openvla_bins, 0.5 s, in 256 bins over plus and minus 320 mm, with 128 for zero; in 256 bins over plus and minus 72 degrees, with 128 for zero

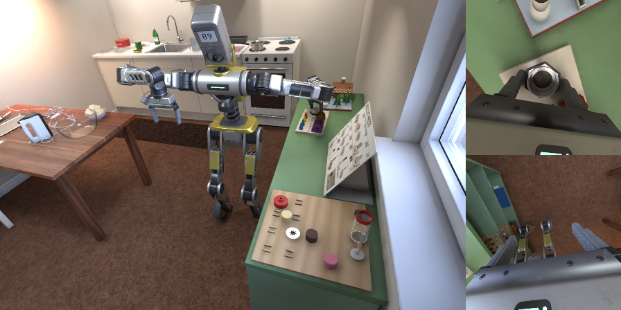R -300 -159 1162, 10 80 59, -94 -12 32, 110. L 546 -299 1652, 32 68 66, 53 45 -72, 72. Base. Camera 831, -10 -80 -59

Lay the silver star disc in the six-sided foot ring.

128 128 128 128 128 128 255 127 123 123 128 128 128 167 128 128 128
